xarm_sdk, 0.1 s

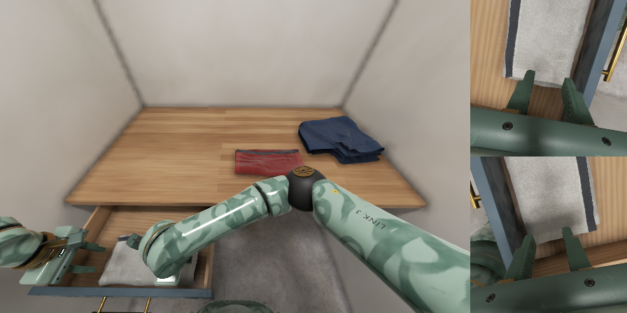R 266 166 805, 9 21 -97, 100 -1 9, 36. L 266 393 811, 8 -21 -97, -100 1 -8, 36. Base. Head 0 46. Camera 166 0 1326, 70 0 -72, 0 -100 0
right.set_servo_cartesian([265.9, 166.3, 805.5, 174.8, -12.2, 90.8])
right.set_gripper_position(276)
left.set_servo_cartesian([266.4, 393.3, 810.8, -175.3, -12.3, -91.5])
left.set_gripper_position(282)
base.move(0.0, 0.0, 0.0)
head.move(0.0, 45.8)

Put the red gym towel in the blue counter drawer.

right.set_servo_cartesian([281.2, 164.0, 821.4, 172.5, -12.2, 91.3])
left.set_servo_cartesian([282.0, 390.6, 825.5, -173.1, -12.2, -92.5])
base.move(0.1, 0.0, 0.0)
